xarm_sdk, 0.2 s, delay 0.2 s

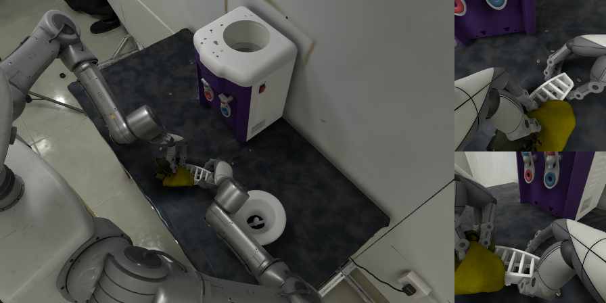R 481 -27 28, -21 53 -82, 93 36 0, 41, tips 14 21 134, 25 80 135, 6 78 136, -11 74 131. L 440 53 57, -38 -37 -85, -90 -6 43, 8, tips 15 -30 136, 25 -53 135, 10 -56 138, -11 -44 127. Base. Camera 100 -424 1088, 41 32 -85, 64 -77 1
right.set_servo_cartesian([481.2, -26.7, 28.4, 179.8, -34.9, 111.3])
right.set_gripper_position(338)
right.move_thumb(13.8, 21.2, 133.8)
right.move_index(25.1, 79.9, 135.3)
right.move_middle(6.3, 77.5, 135.6)
right.move_ring(-11.2, 73.8, 130.8)
left.set_servo_cartesian([439.6, 53.2, 56.8, 153.3, -18.0, -77.6])
left.set_gripper_position(63)
left.move_thumb(15.1, -30.4, 135.8)
left.move_index(25.2, -53.0, 135.4)
left.move_middle(9.5, -55.6, 137.6)
left.move_ring(-10.9, -43.9, 127.4)
base.move(0.0, 0.0, 0.0)

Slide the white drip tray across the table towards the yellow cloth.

right.set_servo_cartesian([481.3, -27.0, 28.6, 179.9, -34.9, 111.3])
right.set_gripper_position(216)
right.move_thumb(14.8, 40.3, 129.8)
right.move_index(24.1, 69.8, 133.4)
right.move_middle(6.3, 71.5, 133.6)
right.move_ring(-11.2, 72.2, 130.7)
left.set_servo_cartesian([455.1, 25.4, 51.2, 153.4, -18.3, -77.5])
left.set_gripper_position(0)
left.move_thumb(20.9, -74.4, 117.2)
left.move_index(18.6, -32.9, 125.3)
left.move_middle(5.1, -40.6, 129.5)
left.move_ring(-11.0, -47.3, 129.3)
